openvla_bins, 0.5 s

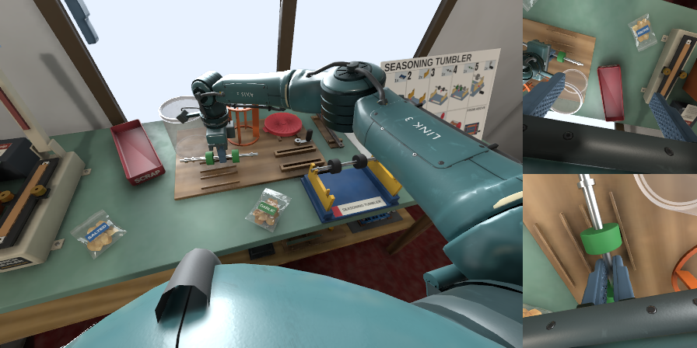R -115 -51 620, 0 67 74, -12 -74 67, 9. L -298 -185 278, 0 67 74, -97 19 -17, 110. Base. Head -15 48. Camera 478, 0 -67 -74

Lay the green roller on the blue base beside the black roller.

162 131 110 128 177 182 0 128 128 128 128 128 128 255 128 128 128 128 128
